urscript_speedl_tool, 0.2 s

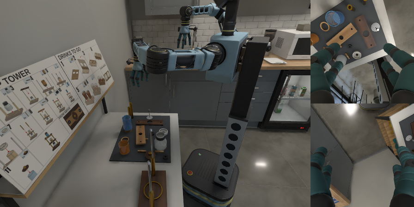R 209 241 1275, 0 100 0, -55 0 -84, 112, tips 19 -66 131, 19 66 131, -19 66 131, -19 -66 131. L -106 388 943, -1 100 0, 51 0 86, 71, tips 19 43 131, 19 -44 131, -19 -44 131, -19 44 131. Base. Camera 719, -2 50 86, 100 3 0

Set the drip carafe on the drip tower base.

speedl(in_tool([0.000, 0.000, 0.000, 0.00, 0.00, 0.00]), a=5) # right
rq_move(0) # right
set_thumb([0.000, 0.000, 0.000]) # right
set_index([0.000, 0.000, 0.000]) # right
set_middle([0.000, 0.000, 0.000]) # right
set_ring([0.000, 0.000, 0.000]) # right
speedl(in_tool([-0.149, -0.101, 0.133, -0.01, 0.00, -0.09]), a=5) # left
rq_move(127) # left
set_thumb([0.000, 0.001, 0.000]) # left
set_index([0.000, 0.027, 0.000]) # left
set_middle([0.000, 0.027, 0.000]) # left
set_ring([0.000, -0.027, 0.000]) # left
set_base([0.000, 0.000, 0.00])
